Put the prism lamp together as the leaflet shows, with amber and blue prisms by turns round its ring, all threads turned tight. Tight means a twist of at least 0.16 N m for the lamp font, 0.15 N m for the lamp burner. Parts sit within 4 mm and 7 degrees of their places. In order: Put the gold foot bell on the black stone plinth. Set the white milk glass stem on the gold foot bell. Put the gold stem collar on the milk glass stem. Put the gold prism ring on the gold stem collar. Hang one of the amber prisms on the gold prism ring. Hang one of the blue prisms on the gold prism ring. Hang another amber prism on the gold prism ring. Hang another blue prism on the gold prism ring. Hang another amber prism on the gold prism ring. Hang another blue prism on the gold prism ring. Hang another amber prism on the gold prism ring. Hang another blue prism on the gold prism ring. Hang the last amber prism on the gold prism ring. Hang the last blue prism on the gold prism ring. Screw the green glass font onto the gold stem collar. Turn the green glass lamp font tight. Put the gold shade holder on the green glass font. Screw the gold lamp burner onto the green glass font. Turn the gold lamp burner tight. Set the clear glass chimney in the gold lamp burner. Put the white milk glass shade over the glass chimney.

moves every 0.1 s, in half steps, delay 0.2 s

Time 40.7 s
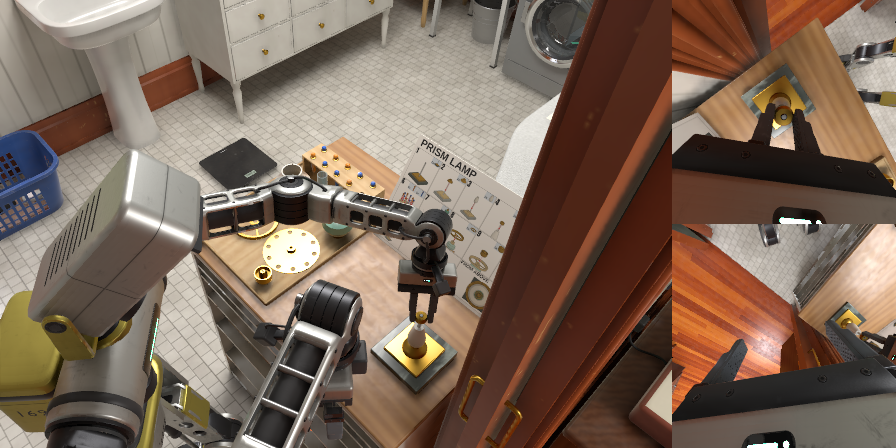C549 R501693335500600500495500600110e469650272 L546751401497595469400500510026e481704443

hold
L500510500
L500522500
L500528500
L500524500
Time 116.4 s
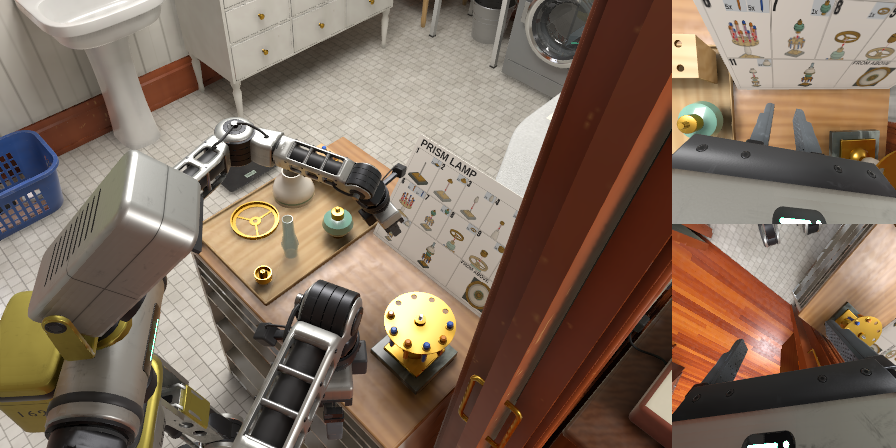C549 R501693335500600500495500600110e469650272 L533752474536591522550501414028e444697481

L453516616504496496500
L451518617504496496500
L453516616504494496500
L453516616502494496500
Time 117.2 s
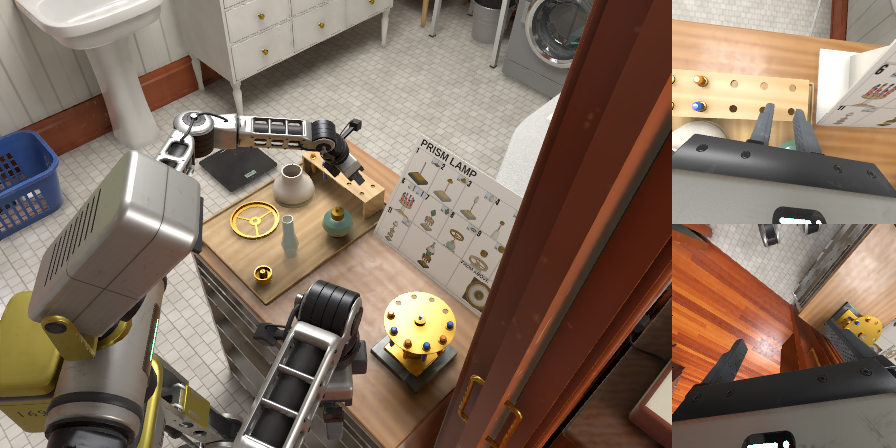C549 R501693335500600500495500600110e469650271 L514760523541587528556500417028e424698487

L461510597504496496500
L472508572
L481504547502498498500
L492500521
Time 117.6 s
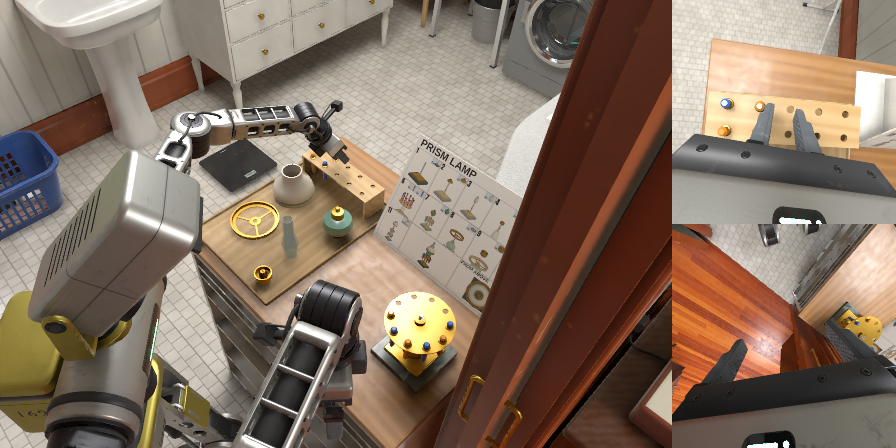C549 R501693335500600500495500600110e469650272 L506762544543585531559500419028e424699487

hold
L500500500
hold
hold
L500508500
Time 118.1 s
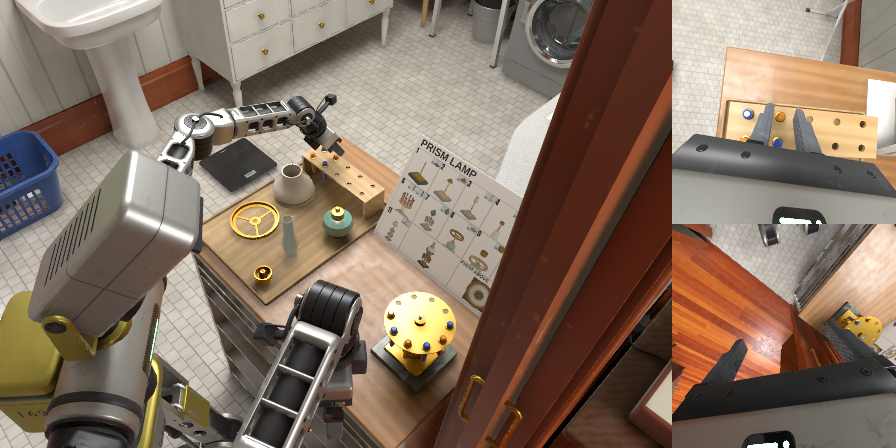C549 R501693335500600500495500600110e469650272 L505762547543585531559500419028e425700487

L498518500
L500526500
L500528500e510500499
L500520500
L500508502500500500481
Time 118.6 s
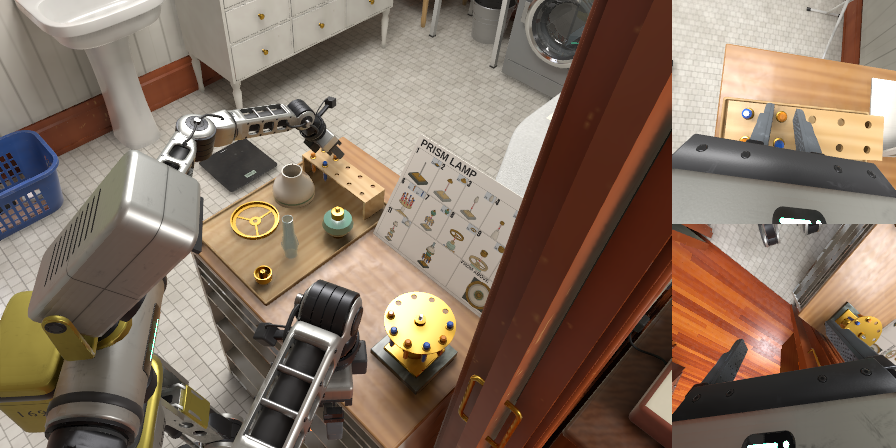C549 R501693335500600500495500600110e469650272 L504767547543585531559500419028e426700487

hold
hold
hold
L500498500
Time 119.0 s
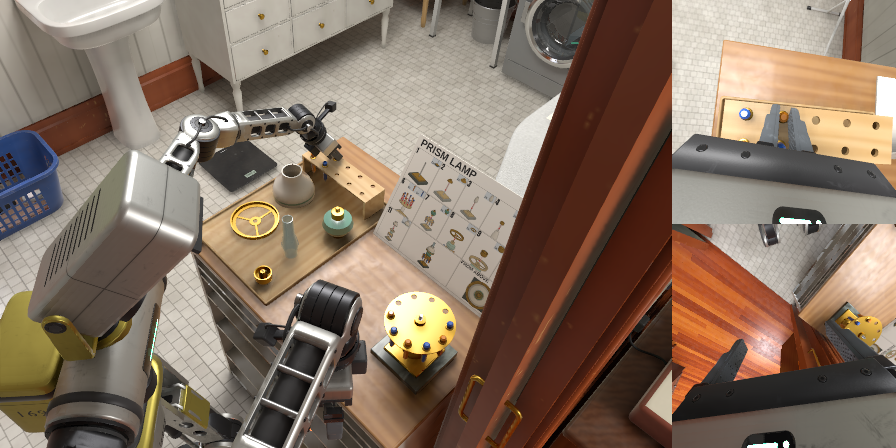C549 R501693335500600500495500600110e469650272 L504768547543585531559500419013e427700486

L500486500
L500466500500500500490
L500432500
L503408494500502500500
L518412462500512500500
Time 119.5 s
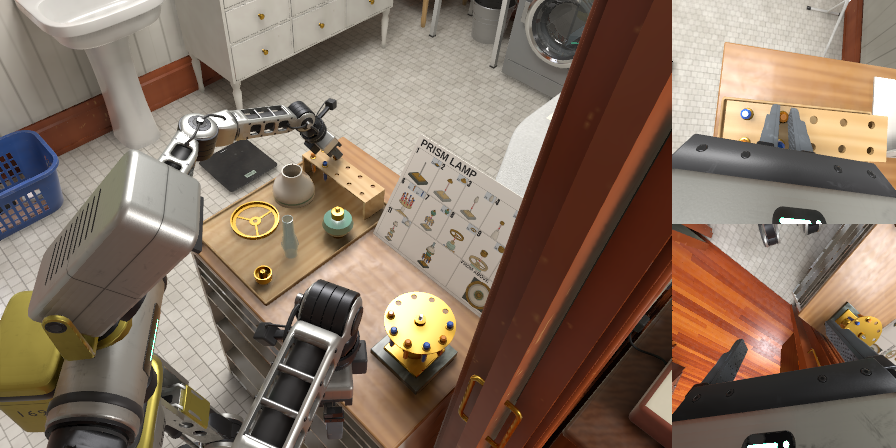C549 R501693335500600500495500600110e469650272 L504763547543585531559500419013e425698487

L535430425500524500500
L547452400500534500500
L551468385500540500500
L552478379500542500500
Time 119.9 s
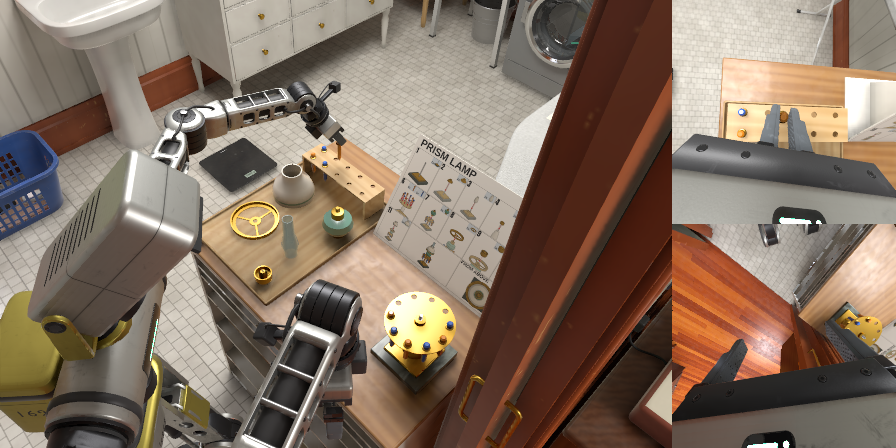C549 R501693335500600500495500600110e469650272 L509746536546585526549500413013e420696488

L554480379498542500500
L554482379498542500500
L554482379498542500500
L552484377498542500500
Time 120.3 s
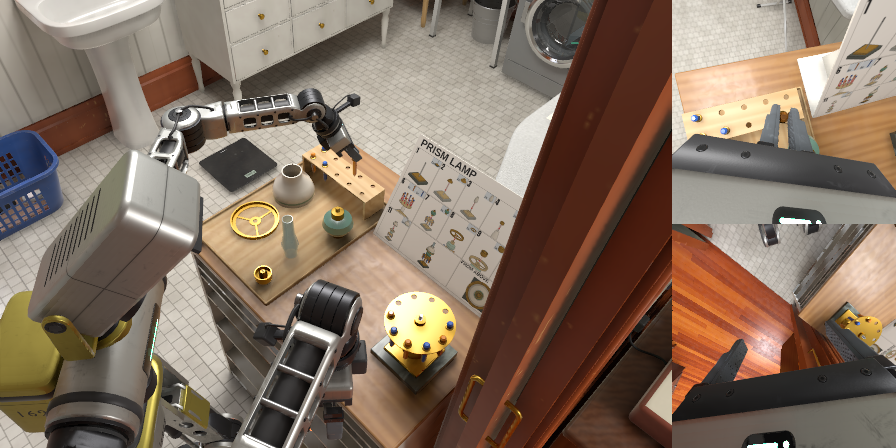C549 R501693335500600500495500600110e469650272 L521740508552585509517500401013e422695487

L552486377500542500500e544496495
L550488379500542500500e549494492
L550486379498542500500e557494487
L550488379498542500500e562496483
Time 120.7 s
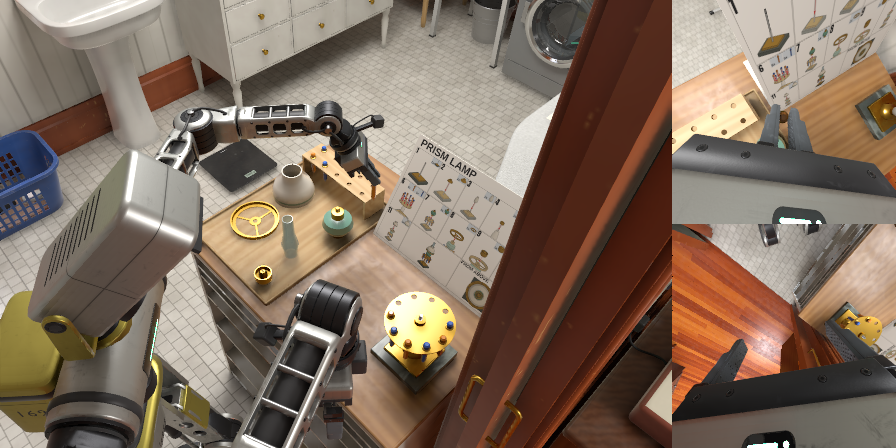C549 R501693335500600500495500600110e469650271 L532737482552585493486500401013e431695486

Re498498500 L552488379500542498500e568496476
L550488379500542498500e571498469
L548488379500542500500e572496463
L548490379500542500500
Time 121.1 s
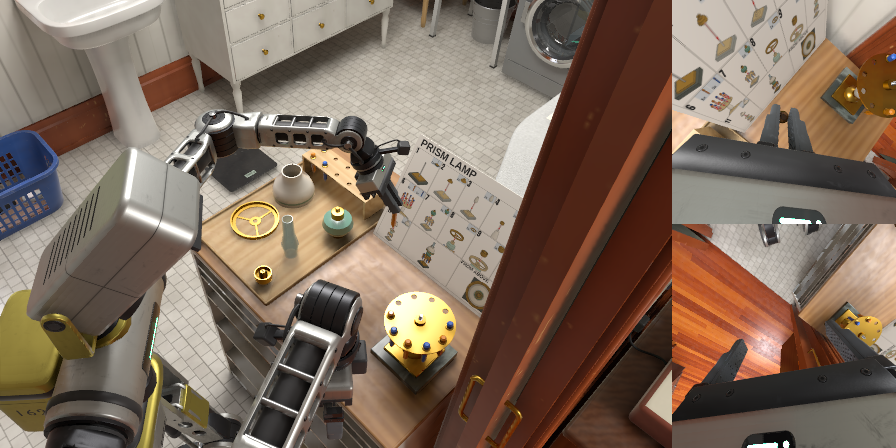C549 R501693335500600500495500600110e469650271 L543735456548585477456500410013e445694481

L550490379500542500500
L548494379500540500500
L546494380500540500500
L543498388500538498500
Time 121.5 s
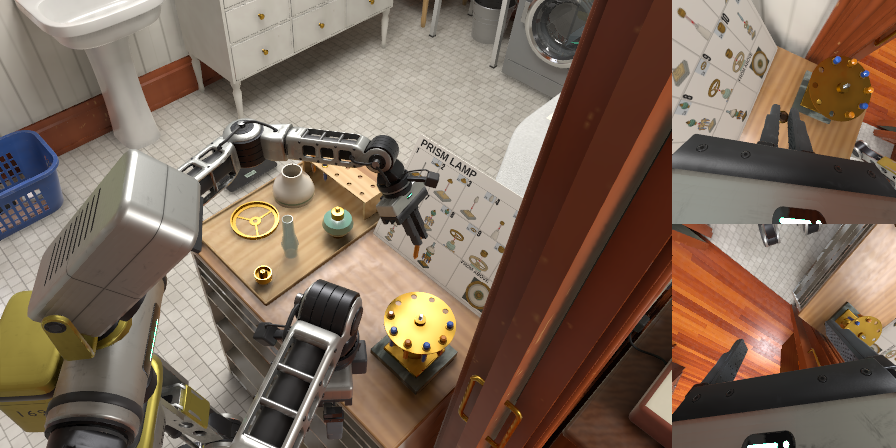C549 R501693335500600500495500600110e469650272 L553733430538585464431500428013e462694469

L540502399500536498500
L530508428500526500500
L517510456500514500500
L508506481500506500500
